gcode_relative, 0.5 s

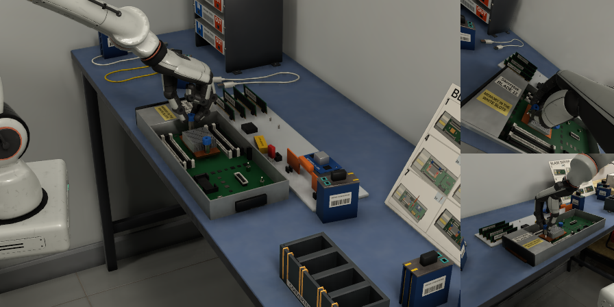R 496 179 962, 3 1 -100, 97 24 3, 9, tips 21 52 176, 33 83 178, 8 82 178, -15 61 80, -31 59 72. Base. Camera 286 -1494 1805, 16 86 -49, 98 -19 -2

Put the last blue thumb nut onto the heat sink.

G91 G1 X-0.1 Y-0.5 Z-7.1 A0.0 B0.0 C0.0 S0.0
